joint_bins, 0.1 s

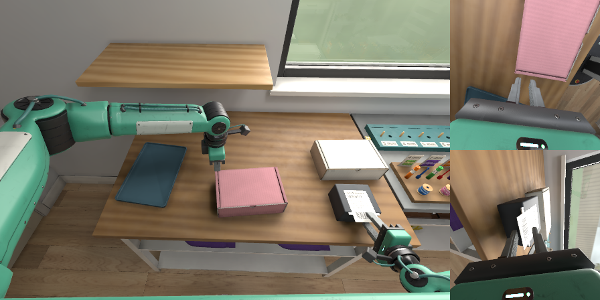R joints 56 85 -124 121 -56 -57 45, 401 -458 83, 91 -3 -42, 42 -1 91, 30. L joints 82 19 -101 90 82 -76 -13, 579 20 148, 0 0 -100, -100 -7 0, 18. Torso joints 726. Base. Head -1 49. Camera 133 -3 735, 66 -1 -75, -1 -100 0

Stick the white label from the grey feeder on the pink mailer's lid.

128 128 128 128 128 128 128 70 128 128 128 128 128 128 128 42 128 128 128 128 128 128
